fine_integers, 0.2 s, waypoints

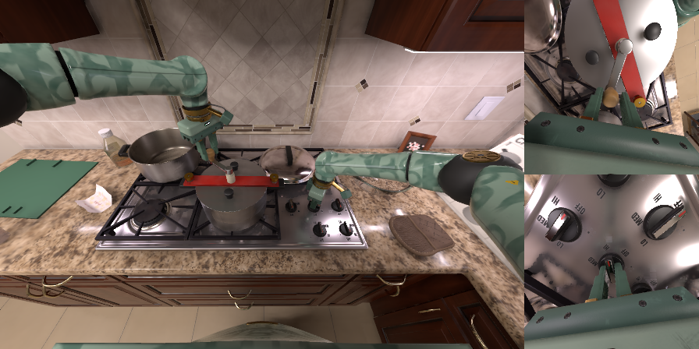R 513 -201 35, 0 1 -100, -86 51 0, 13. L 540 163 262, 0 -1 -100, -81 58 -1, 31. Base. Head 0 45. Camera 111 1 597, 71 0 -71, 0 -100 0
51261,-20127,3518,-15540,27276,71,1279,54040,16303,26221,14316,-27956,121,3112,0,0,0,13,7845

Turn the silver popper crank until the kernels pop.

51415,-20423,3569,-15481,27327,43,0,53498,16600,26268,15421,-27406,-3,3107,-6,8,-3,15,7845
